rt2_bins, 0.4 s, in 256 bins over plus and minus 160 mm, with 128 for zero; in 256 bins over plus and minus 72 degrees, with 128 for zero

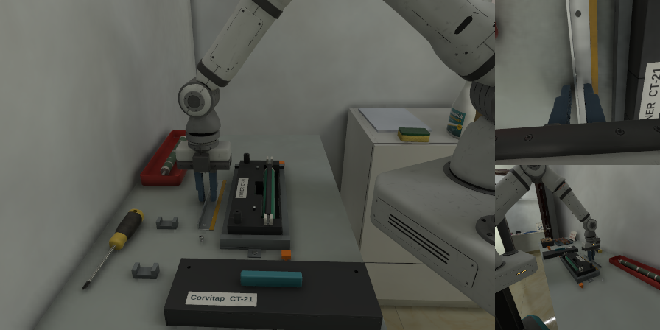R 359 478 20, 0 0 -100, -45 -89 0, 16. Base. Camera -323 661 422, 84 -35 -43, -39 -92 -2

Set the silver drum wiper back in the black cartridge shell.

0 129 128 128 128 128 128 251 128 128 128
